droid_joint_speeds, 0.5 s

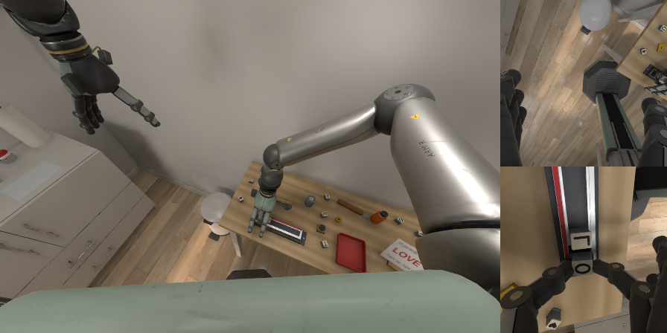R joints 94 18 -127 107 -51 5 20, 388 -64 60, -19 9 -98, -89 40 21, 17, tips 0 -19 145, 23 80 145, 0 16 146, -23 80 144. L joints -26 142 42 104 -80 44 -131, 489 301 464, 0 0 -100, 0 -100 0, 126, tips 0 76 145, 23 -74 147, 0 -74 147, -23 -74 147. Torso joints 829. Base. Camera 130 -2 728, 61 -3 -79, -4 -100 0

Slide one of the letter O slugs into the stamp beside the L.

[-0.01, -0.03, -0.02, 0.06, -0.01, -0.17, 0.07, 0.98, 0.000, 0.000, 0.000, 0.000, 0.000, 0.000, 0.000, 0.000, 0.000, 0.000, 0.000, 0.000, 0.00, 0.00, 0.00, 0.00, 0.00, 0.00, 0.00, 0.00, 0.000, 0.000, 0.000, 0.000, 0.000, 0.000, 0.000, 0.000, 0.000, 0.000, 0.000, 0.000, 0.000, 0.000, 0.000, 0.000]
